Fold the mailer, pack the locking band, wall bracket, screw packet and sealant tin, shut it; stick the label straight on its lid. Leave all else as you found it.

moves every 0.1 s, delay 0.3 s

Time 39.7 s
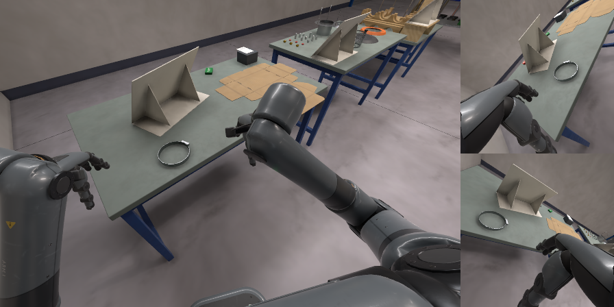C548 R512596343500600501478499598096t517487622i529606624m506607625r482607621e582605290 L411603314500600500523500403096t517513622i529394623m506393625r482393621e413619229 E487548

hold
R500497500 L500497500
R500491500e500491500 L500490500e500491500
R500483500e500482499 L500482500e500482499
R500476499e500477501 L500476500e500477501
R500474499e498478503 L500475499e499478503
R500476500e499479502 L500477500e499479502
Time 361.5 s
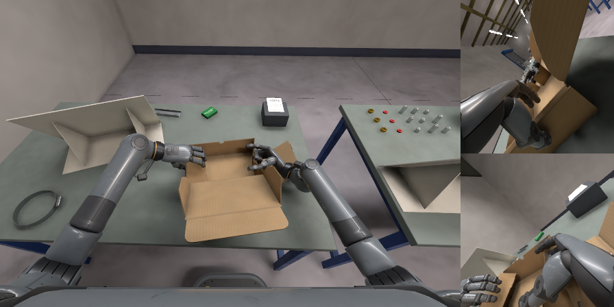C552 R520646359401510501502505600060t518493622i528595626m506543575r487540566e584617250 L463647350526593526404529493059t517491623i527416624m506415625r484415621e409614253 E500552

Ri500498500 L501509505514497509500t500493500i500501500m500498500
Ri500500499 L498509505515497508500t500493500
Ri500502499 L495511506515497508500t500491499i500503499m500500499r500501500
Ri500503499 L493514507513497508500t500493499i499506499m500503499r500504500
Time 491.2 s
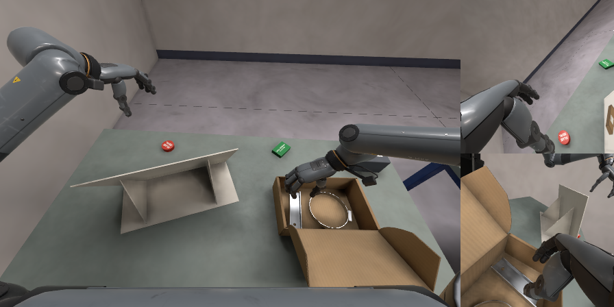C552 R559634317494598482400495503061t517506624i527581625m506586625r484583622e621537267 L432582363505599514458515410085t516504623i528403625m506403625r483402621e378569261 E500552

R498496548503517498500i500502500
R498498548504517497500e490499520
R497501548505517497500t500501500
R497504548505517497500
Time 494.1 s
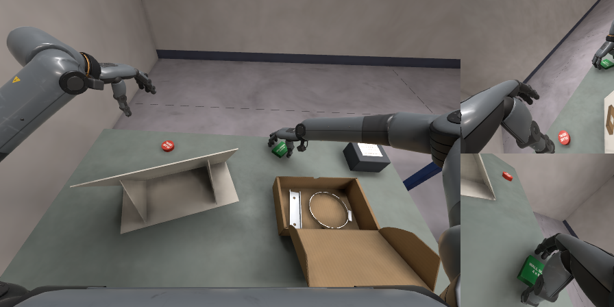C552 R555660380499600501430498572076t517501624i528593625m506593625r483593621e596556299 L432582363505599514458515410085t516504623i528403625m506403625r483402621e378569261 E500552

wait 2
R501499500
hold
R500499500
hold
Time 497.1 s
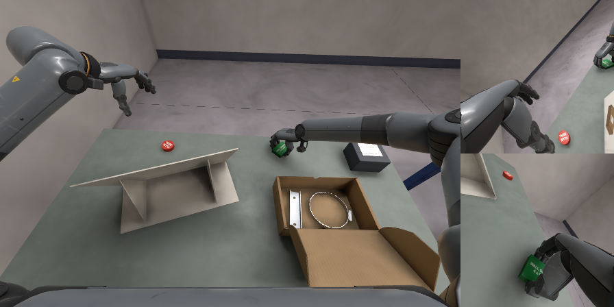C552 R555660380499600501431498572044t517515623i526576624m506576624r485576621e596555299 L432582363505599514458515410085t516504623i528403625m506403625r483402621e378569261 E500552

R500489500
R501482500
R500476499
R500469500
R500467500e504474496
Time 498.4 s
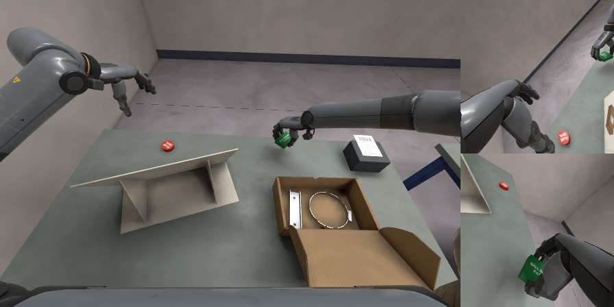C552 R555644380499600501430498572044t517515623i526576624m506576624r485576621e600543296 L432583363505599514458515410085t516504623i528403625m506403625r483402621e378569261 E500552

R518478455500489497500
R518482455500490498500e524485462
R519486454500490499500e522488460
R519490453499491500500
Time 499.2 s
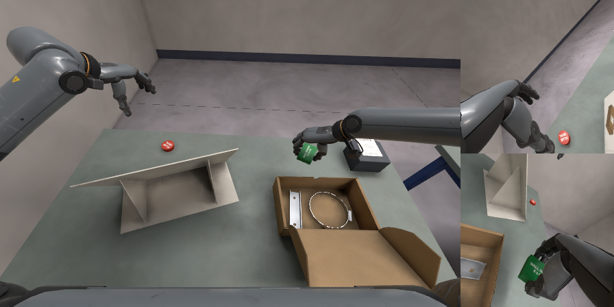C552 R571630343504600503413501550044t517515623i526575624m506576624r485576621e621531264 L432583363505599514458515410085t516504623i528403625m506403625r483402621e378569261 E500552

R520507452498498502500
R520510453498499503500
R519514457498501503500
R512525472
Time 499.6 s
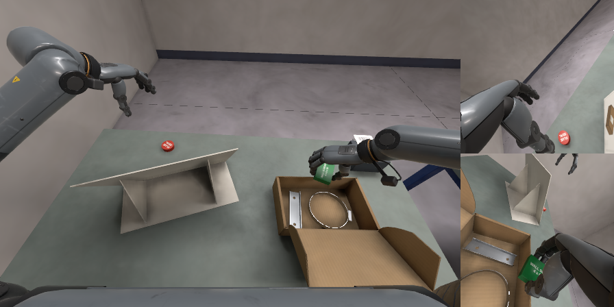C552 R579630325502600503411500546044t517515623i526575624m506576624r485576621e624530245 L432582363505599514458515410085t516504623i528403625m506403625r483402621e378569261 E500552

R505538487
R502545497
R501544501e500513538
R500531500
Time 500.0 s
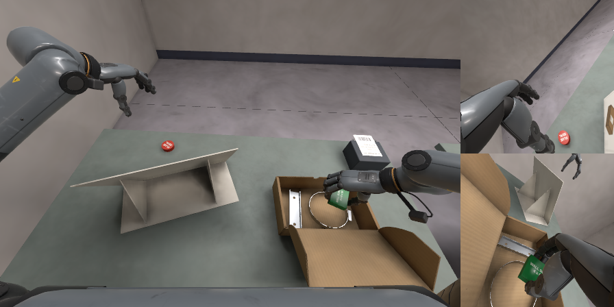C552 R585639310499600502411498546044t517515623i526575624m506576624r485576621e624530243 L432582364505599514458515410085t516504623i528403625m506403625r483402621e378569262 E500552

R500518499500500500500
R500512498
R500510500
R500507500
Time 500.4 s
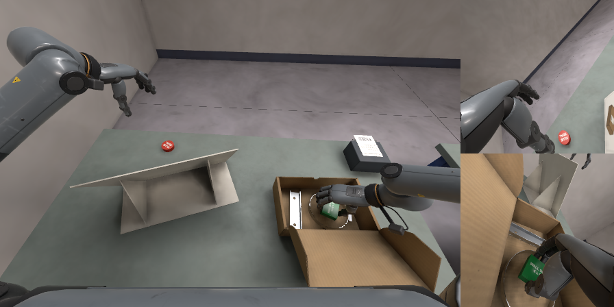C552 R585656309499600501411498546044t517515623i526575624m506576624r485576621e624535254 L432583363505599514458514410085t516504623i528403625m506403625r483402621e378569261 E500552

hold
hold
hold
hold
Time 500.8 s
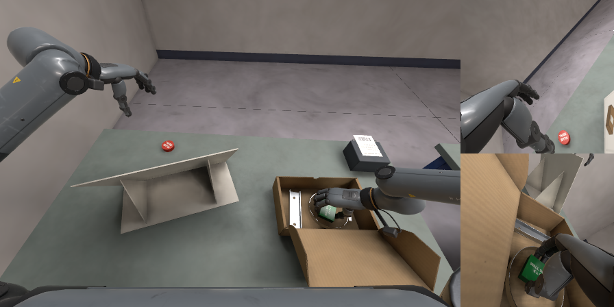C552 R585660309498600501411498546044t517515623i526575624m506576624r485576621e624537256 L432583363505599514458515410085t516504623i528403625m506403625r483402621e378569261 E500552

hold
hold
L502503502
L505508504499501499500e501500504
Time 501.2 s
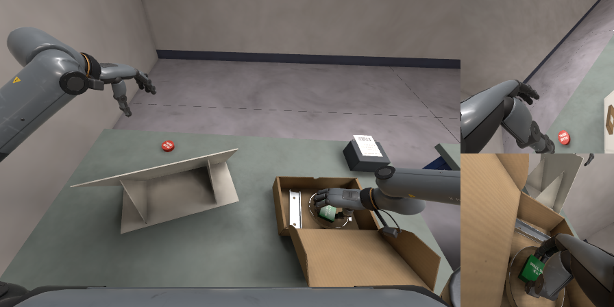C552 R585659309499600501411498546044t517515623i526575624m506576624r485576621e624537256 L432583363505599514458515410085t516504623i528403625m506403625r483402621e378569261 E500552

L509513507498502498500e502498507
L512518510497503497500e503497510
L514524512496503496500e504497512
L516529514496503496500e505498513
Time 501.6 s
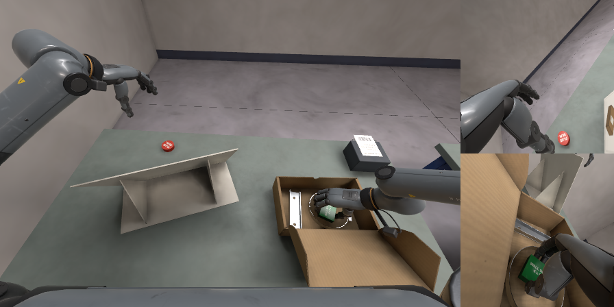C552 R585659309499600501411498546044t517515623i526575624m506576624r485576621e624537256 L433585365506599512458514411085t516504623i528403625m506403625r483402621e378569263 E500552

L516533514497503497500e506497515
L516537514496502498500e507495517
L513539513496502498500e507493517
L510541513497502499500e507491516
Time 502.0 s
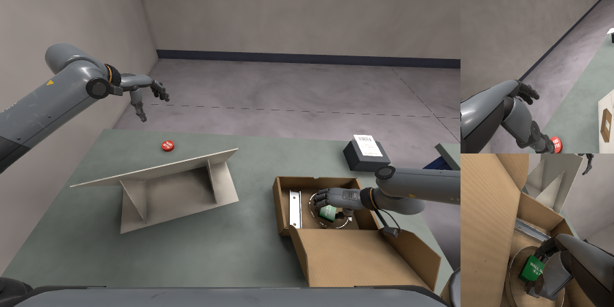C552 R585659309499600501411498546044t517515623i526575624m506576624r485576621e624537256 L440596370512599506454511412085t516504623i528403625m506403625r483402621e381568269 E500552

L505541512497500500500e508491517
Ri499485497m500492499 L499540512497500501500e508490516
L493538511498499502500e508490515
L488534511500499504500e508488515
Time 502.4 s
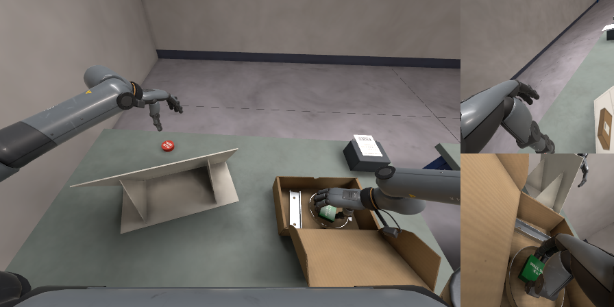C552 R585659309499600501411498546044t517515623i526575624m506576624r485576621e624537256 L445614376514599499452506413085t517504623i528403625m506403625r483402621e384564277 E500552

L484529510501498505500e507487513
L480524510501498505500e507488512
L478519509501498504500e506490510
L478515508502498504500e505490508
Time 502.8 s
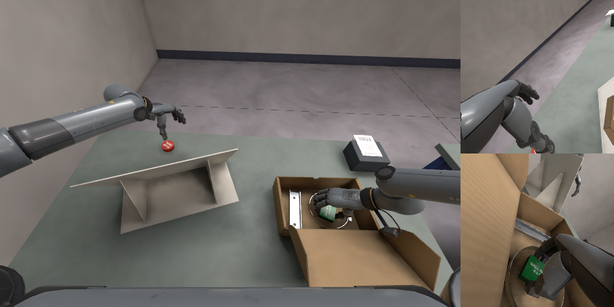C552 R585659309499600501411498546044t517515623i526576624m506576625r485576621e624537256 L441630381509600497452502412085t516504623i528403625m506403625r483402621e388559284 E500552

L481510507502499504500e504493506
L485506505502499504500e503495505
L490504503e502496503
L495501502
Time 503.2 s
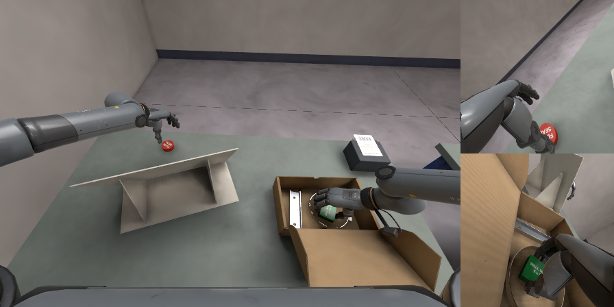C552 R585659309499600501411498546044t517515623i526576624m506576625r485576621e624537256 L431638385502600499455500411085t516504623i528403625m506403625r483402621e390555287 E500552

L498500500500500501500
hold
L500500500
hold
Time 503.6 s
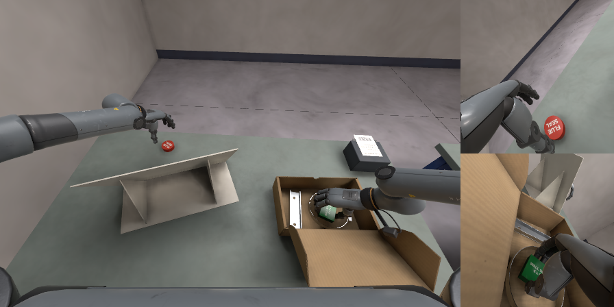C552 R585659309498600501411498546044t517515623i526576624m506576625r485576621e624537256 L428639386500600500456500410085t516504623i528403625m506403625r483402621e391554288 E500552

Rt501515498i499492499m500496499r500498500 L500505500
Rt500501500i500499500m500499500r500499500 L500515500
Rt500499500i500501500m500501500r500501500 L499523500
Rt500499500i500502500m500502500r500502500 L499525500
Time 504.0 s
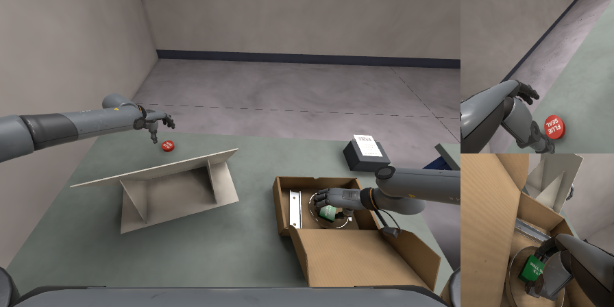C552 R585659309498600501411498546045t517515623i526576624m506576625r485576621e624537256 L428640386500600500456500410085t516504623i528403625m506403625r483402621e391554288 E500552

R500499500t500499500i500502500m500503500r500503500 L499523500
R500497500t500498500i500503500m500503500r500503500 L500519500
R500492500t500494500i501507500m500508500r499507500 L500516499
R500484500t500494500i501508500m500508500r499508500 L500515500
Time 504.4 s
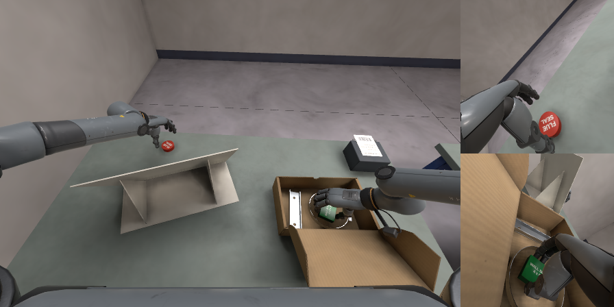C552 R585659309499600501411498546049t517512624i526578625m506578625r485578621e624537256 L428649386500600500456499410085t517504623i528403625m506403625r483402621e393560290 E500552

R500475500 L500515500
R500464500 L500514499
R500457500 L499510500
R500455500 L500505500
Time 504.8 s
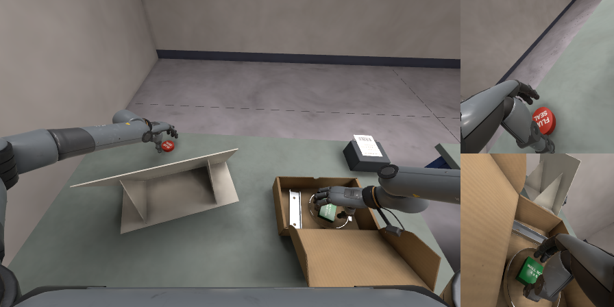C552 R585652309498600501411498546063t517507624i527586625m506586625r484586621e624534251 L428658386500600500456500410085t516504623i528403625m506403625r483402621e395565291 E500552

R501455504
R502454515500499501500
R501454521500498501500t500501500
R498454521500498501500
